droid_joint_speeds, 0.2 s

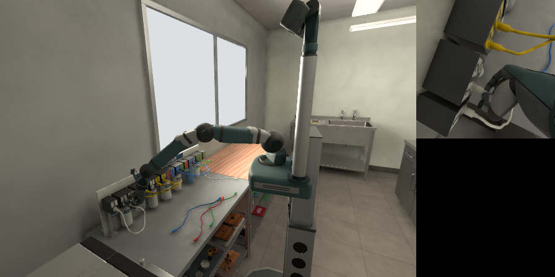R joints -24 74 54 28 142, 755 317 171, 54 64 -54, -10 -59 -80, 0, tips 17 38 104, 19 54 106, 6 45 65. Torso joints 794. Base. Camera -4 1002 768, 36 -90 -25, -93 -37 -4

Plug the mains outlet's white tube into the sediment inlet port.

[-0.01, -0.19, 0.40, -0.22, 0.01, 1.00, 0.000, 0.000, 0.000, 0.000, 0.000, 0.000, 0.000, 0.000, -0.007, 0.000, 0.002, 0.000, 0.00]
